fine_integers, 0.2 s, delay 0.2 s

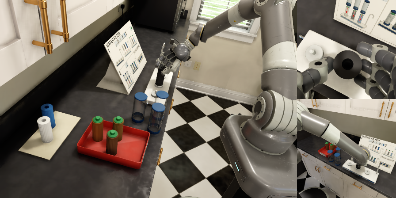R 310 -587 1053, 61 9 -79, 15 -99 0, 39, tips 0 -31 176, 30 25 178, 0 31 178, -30 25 178. Camera 518 470 1640, -12 -79 -60, -99 4 14
31043,-58664,105297,-29158,-2152,-10084,3865,0,-3095,17580,3034,2497,17768,0,3100,17826,-3034,2526,17781

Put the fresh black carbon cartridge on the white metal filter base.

31068,-58684,104959,-29177,-2156,-10079,3547,0,-3042,17627,3034,2446,17771,0,2975,17859,-3034,2430,17781
